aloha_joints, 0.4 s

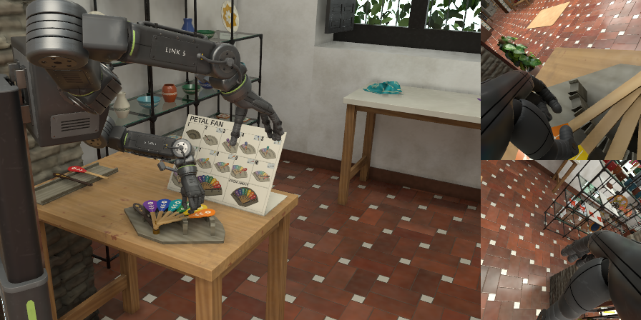R joints 45 131 -49 128 111 -39 6, 336 -452 1299, 0 0 -100, 100 0 0, 81, tips 13 -10 103, 18 89 104, 3 90 105, -11 90 102, -24 88 86. L joints 25 19 -51 81 -115 67 123, 404 12 901, -10 2 -99, 4 100 1, 10, tips 14 -23 91, 14 -55 92, 6 -37 62, -8 -34 55, -18 -33 50. Torso joints 930. Base. Camera -235 -1300 1639, 50 79 -36, 85 -53 2
[0.442, 0.335, -0.887, 1.414, -2.009, 1.164, 2.151, 0.13, 0.014, -0.023, 0.091, 0.014, -0.055, 0.092, 0.006, -0.037, 0.062, -0.008, -0.034, 0.055, -0.018, -0.033, 0.050, 0.788, 2.295, -0.863, 2.232, 1.943, -0.685, 0.097, 1.00, 0.013, -0.010, 0.103, 0.018, 0.089, 0.104, 0.003, 0.090, 0.105, -0.011, 0.090, 0.102, -0.024, 0.088, 0.086, 0.930, 0.000, 0.000, 0.000]

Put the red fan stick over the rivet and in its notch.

[0.355, 0.511, -0.751, 1.560, -2.061, 1.082, 2.387, 0.13, 0.014, -0.023, 0.091, 0.014, -0.055, 0.092, 0.005, -0.037, 0.062, -0.008, -0.034, 0.055, -0.018, -0.033, 0.049, 0.788, 2.296, -0.863, 2.233, 1.943, -0.684, 0.098, 1.00, 0.013, -0.010, 0.103, 0.018, 0.089, 0.104, 0.003, 0.090, 0.105, -0.011, 0.090, 0.102, -0.024, 0.088, 0.086, 0.930, 0.000, 0.000, 0.000]
